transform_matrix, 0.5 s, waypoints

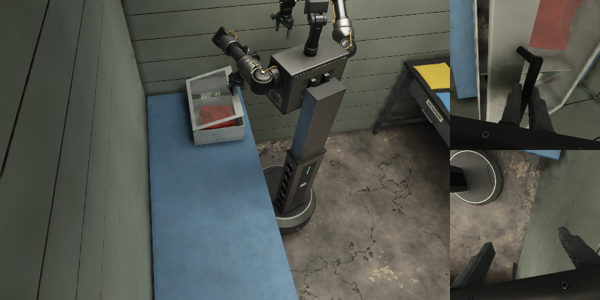R 498 -187 521, 1 0 -100, 99 10 1, 91. L 479 191 254, 38 30 -87, 30 85 43, 12. Base. Camera -953 1028 1772, 53 -29 -80, -48 -88 0
right matrix: -0.104 0.995 0.005 0.498 0.995 0.104 0.000 -0.187 0.000 0.005 -1.000 0.521; gripper: 0.091
left matrix: -0.873 0.303 0.382 0.479 0.428 0.851 0.304 0.191 -0.233 0.429 -0.873 0.254; gripper: 0.012
base: 0.000 0.000 0.000

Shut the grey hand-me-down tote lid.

right matrix: -0.104 0.995 0.004 0.499 0.995 0.104 -0.001 -0.185 -0.001 0.004 -1.000 0.521
left matrix: -0.868 0.296 0.399 0.477 0.444 0.822 0.358 0.180 -0.222 0.487 -0.844 0.208; gripper: 0.009
